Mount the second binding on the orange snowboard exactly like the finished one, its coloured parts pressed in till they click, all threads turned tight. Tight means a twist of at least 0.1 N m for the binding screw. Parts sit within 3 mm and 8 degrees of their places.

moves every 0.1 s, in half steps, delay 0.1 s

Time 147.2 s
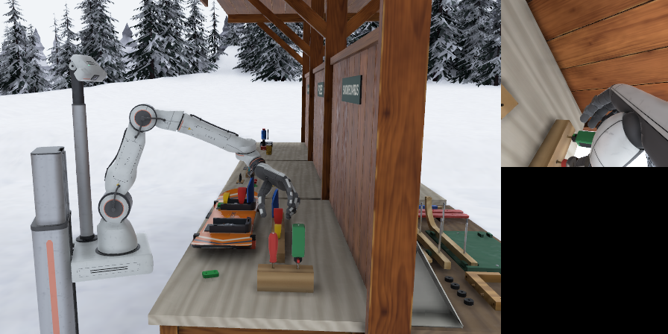C510 R525614655492579439599501489071t521520677i530613678m505613678r482613673l461615655e398528680

R558500415484496499500
R556506417485496497500
R545512431487496499500
R533514450489496498500
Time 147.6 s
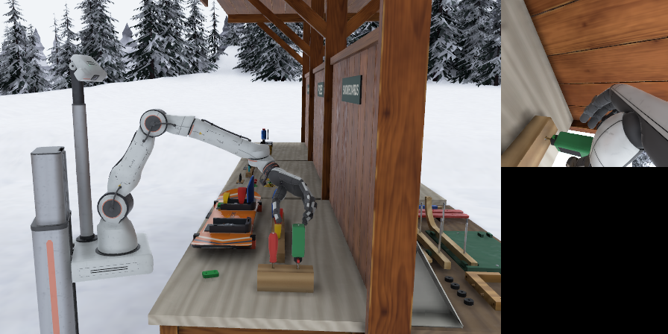C510 R538615635493572431600501491070t521520677i530612678m506612678r482613673l461615655e411533676

R517510472
hold
hold
R498498502
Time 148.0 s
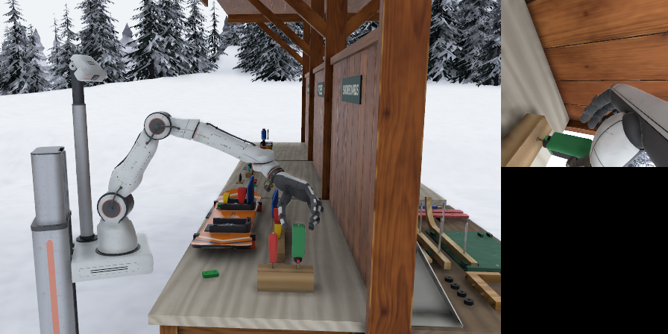C510 R541616631494570429600500492070t521520677i530612678m506612678r482613673l461615655e413535675

hold
R498506492
R496518480
R496526470
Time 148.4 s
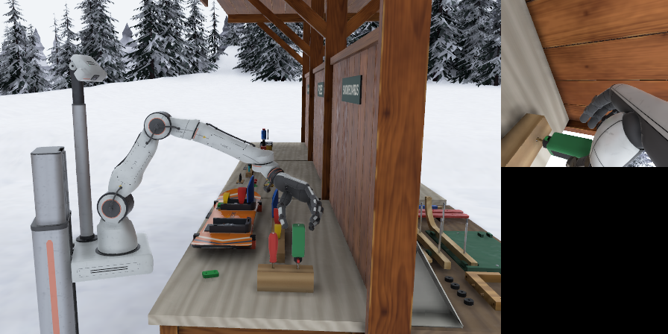C510 R541618630494570429600500492070t521520677i530612678m506612678r482613673l461615655e413535675

R497530466
R495528468500498498500
R494526473
R496518478
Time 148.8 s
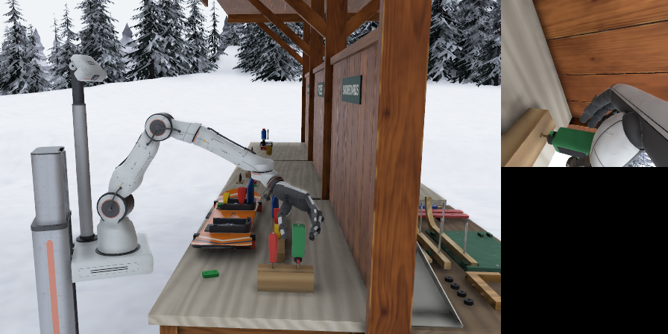C510 R540624623495570428600500493070t521520677i530612678m506612678r482613673l461615655e415536673

R497514484500500500500
R498508490
hold
hold
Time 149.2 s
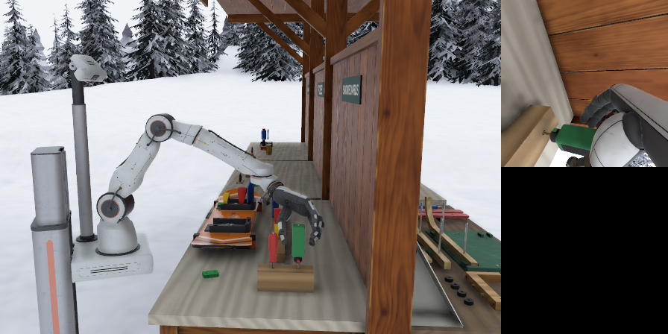C510 R540627620495570428600500493070t521520677i530612678m506612678r482613673l461615655e416536672

hold
hold
R496498501
R496498503
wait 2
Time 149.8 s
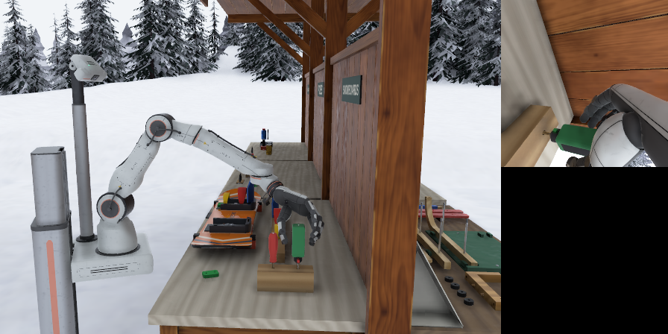C510 R540627620495570428600500493070t521520677i530612678m506612678r482613673l461615655e416536672

hold
Rt500504500i500496500m500496500r500496500l500498500
Rt500505500i500495500m500495500r500495500l500496500
Rt500505500i500495500m500495500r500495500
Rt500504500i500495500m500495500r500495500l500496500
Rt500504500i500495500m500495500r500494500l500496500
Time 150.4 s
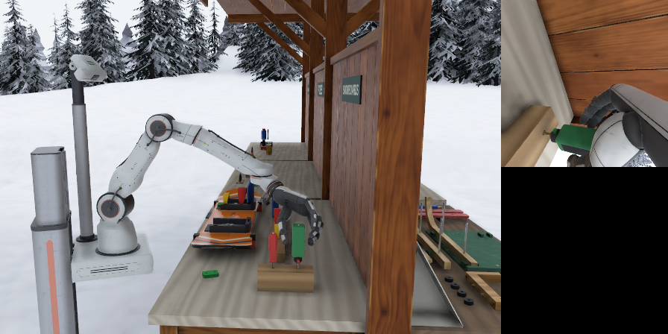C510 R540627620495570428600500493061t522525677i530608678m506607678r482608673l461612655e416536672

Rt500504500i500495500m500495500r500494500l500496500
Rt500504500i500495500m500495500r500494500l500496500
Rt500504500i500495500m500495500r500494500l500496500
Rt500505500i500495500m500495500r500494500l500496500
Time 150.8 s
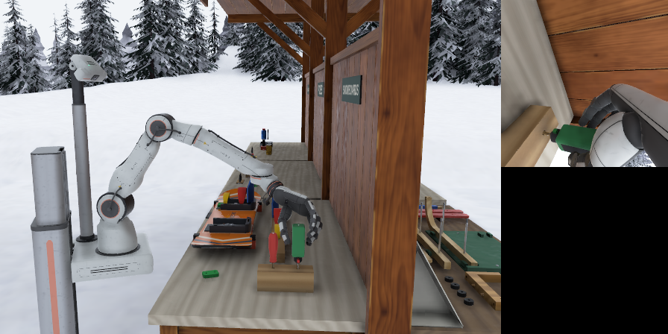C510 R540627620495570428600500493050t522530677i530601678m506600678r482600673l461607655e416536672

Rt500505500i500495500m500495500r500494500l500496500
Rt499505500i500495500m500495500r500494500l500496500
Rt499505500i500495500m500495500r500494500l500496500
Rt499500500i500495500m499500500r500499500l500495500
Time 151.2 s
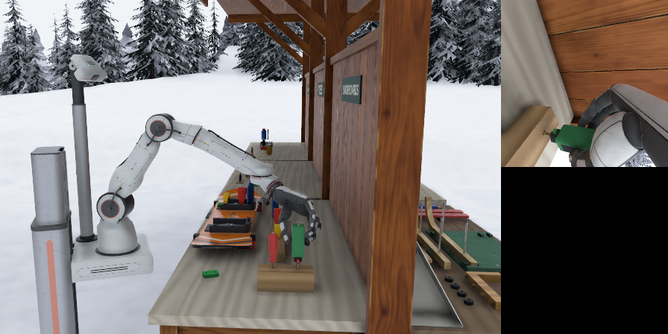C510 R540627620495570428600500493040t522534677i530595678m506595678r482594673l461602655e416536672

Rt500509498i500497499m500498499r500498499l500492500
Rt501522494i499492497m500496498r500496499l500493500
Rt503533490i499487495m500492497r501495499
R498492500t502532490i499485495m500492497r501495498
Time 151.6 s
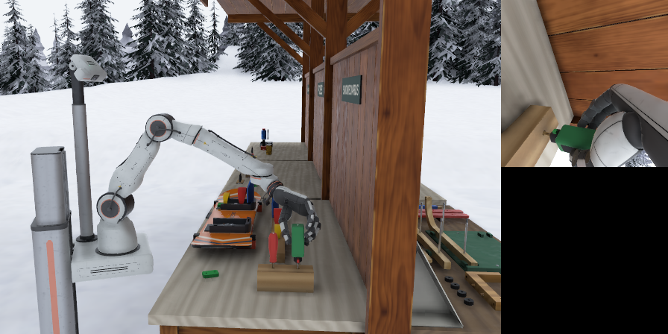C510 R540627620495570428600500493037t522535677i530594678m506594678r482593673l461594655e416536672

R498472500t502531491i500483495m500491497r501494498l500498500
R498452500t501530491
R498438502r500495498
R500438502m501491497
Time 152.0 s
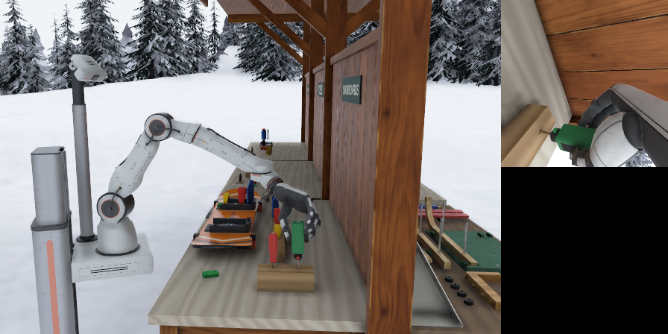C510 R540621620495570428600500493036t523537676i530594678m505594678r482592673l461592655e413535672

R500440502
R497444505
R490448519
R478456539
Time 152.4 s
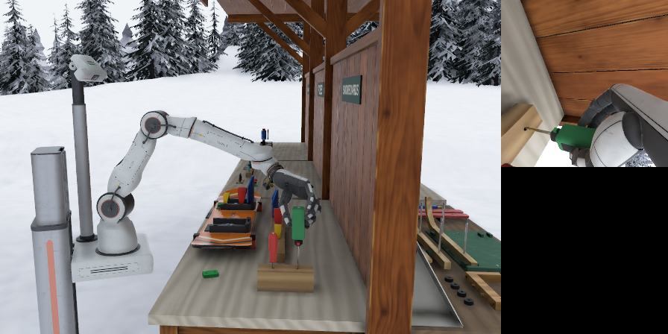C510 R540609621495570429600500493036t523537676i530594678m506594678r482592672l461592655e409532673

R465464568500498500500
R455474587500498500500t499530491r501496499
R450478596498498500500
R448482596
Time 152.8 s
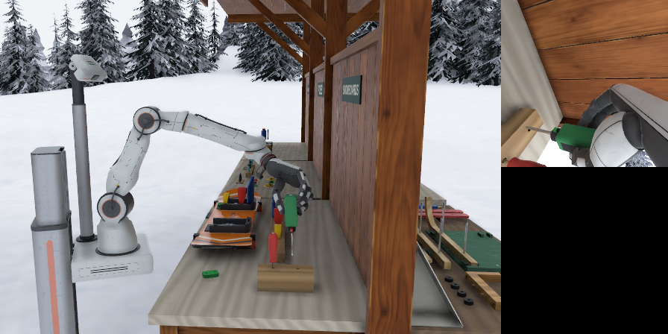C510 R532603636497570428600499495036t523537676i530594678m506593678r482592672l461592655e399528677

R449486598500498502500
R451488598
R449488598500500502500
R449490598500498502500
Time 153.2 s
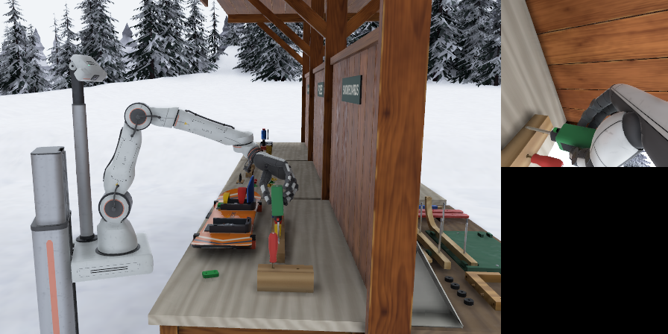C510 R523600655498569428600499496036t523537676i530594678m506593678r482592673l461592655e392526680

R448490596
R449492598
R451494598500500502500
R451494598500498502500
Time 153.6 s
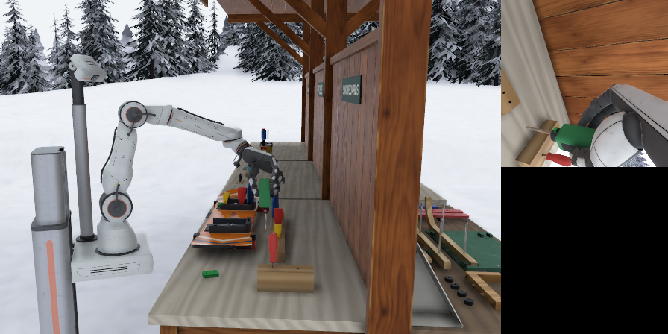C510 R511598679499569428600499498036t523537676i530594678m506593678r482592673l461592655e386525683

R447496601t498530491
R448496596501500504500
R451498598501498504500
R451500598500498502500
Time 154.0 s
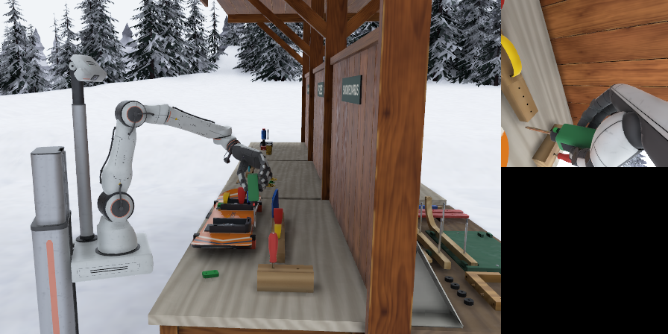C510 R500597701500569428600499500036t523537676i530594678m506594678r482592673l461592655e384525687

R451502598
R451504598500500502500
R451506598500498502500
R450512594
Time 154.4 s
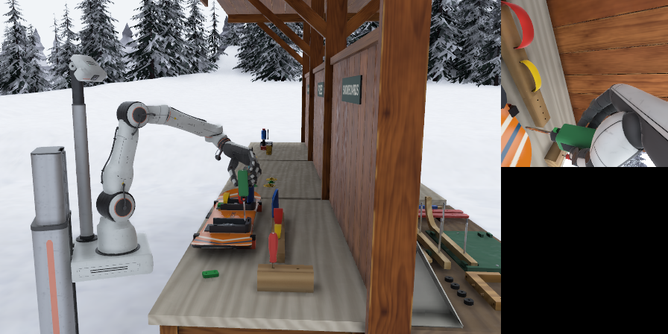C510 R490598723502569428600499502036t523537676i530594678m506594678r482592673l461592655e386526694

R452518592500498502500
R458522582
R467522566t497530491l501499499
R478516541
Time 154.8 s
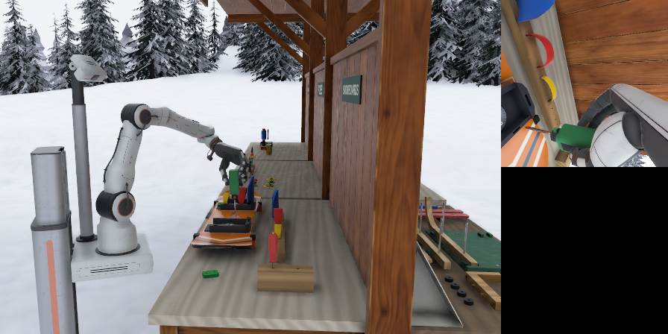C510 R481602740503569428600499503036t523537676i530594678m506594678r482592673l461592655e387528701

R491506516
hold
R500498498
hold
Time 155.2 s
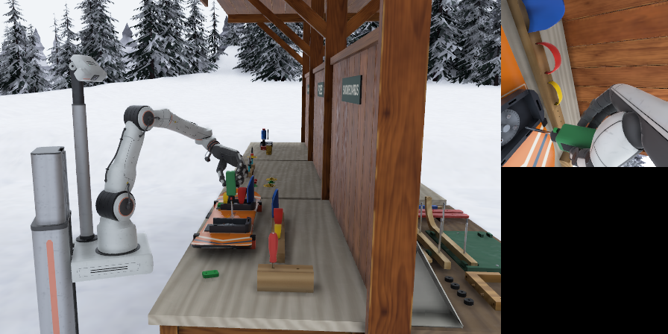C510 R478604746502569428600500503036t523537676i530594678m506594678r482592673l461591655e388530705

hold
hold
R499498496
R499498494
hold
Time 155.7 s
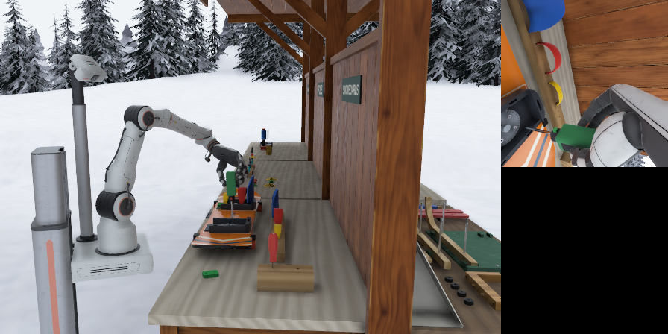C510 R478604746502569428600500503036t523537676i530594678m506594678r482592673l461591655e388530705

hold
R488502513
R475506528500500502500
R465510538
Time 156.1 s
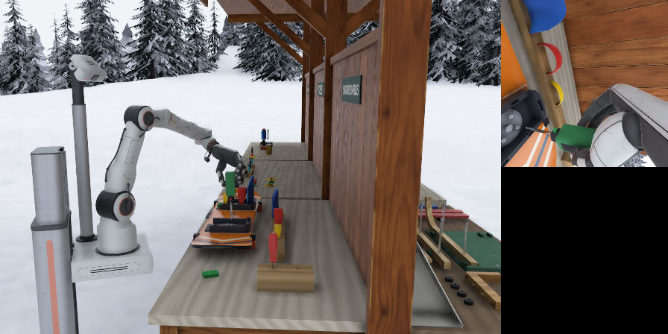C510 R476605749501569428600501503036t523537676i530594678m506594678r482592673l461591655e388530706

R463512538501500504500
R468514535
R475514526
R486512511t496530491
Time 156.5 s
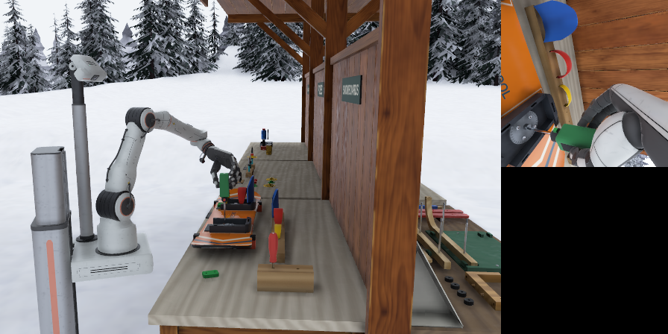C510 R469609757501569428600502503036t523537676i530594678m506594678r482592673l461591655e388532711

R497512496
hold
R499500496
hold
